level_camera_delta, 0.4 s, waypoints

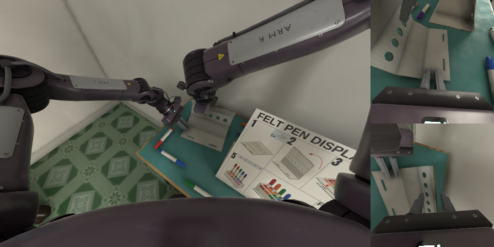R 93 405 389, 21 86 47, 35 -51 78, 41. L 6 516 350, 65 70 -28, -40 1 -92, 10. Base. Camera 534, 0 81 59, 100 0 0

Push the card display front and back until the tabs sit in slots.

R508470518470500513552 L499511499500499502500 B500500500
